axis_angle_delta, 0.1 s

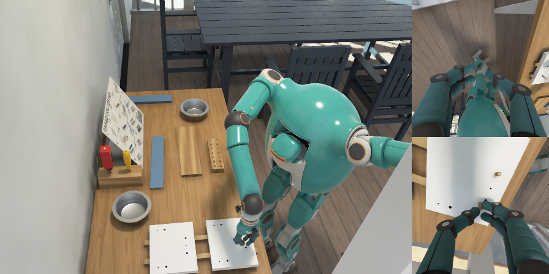R 462 136 96, 0 0 -100, -99 16 0, 1, tips 0 -9 146, 12 10 147, -12 8 146. L 264 444 189, -10 -25 -96, 72 -68 10, 18, tips 0 18 145, 12 -17 147, -12 -17 146. Base. Camera 1038 570 1283, -47 -56 -68, -79 61 4

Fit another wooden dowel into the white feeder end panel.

right position: 0.0 0.0 -0.2; rotation: 0.27 -0.96 0.10 0.6; gripper: 0.0; thumb: 0.0 0.1 0.0; index: 0.0 -0.1 -0.1
left position: 0.0 0.0 0.0; gripper: 1.8; thumb: 0.0 0.0 0.0; index: 0.0 -0.1 0.0; middle: 0.0 0.0 0.0
base: 0.0 0.0 0.0
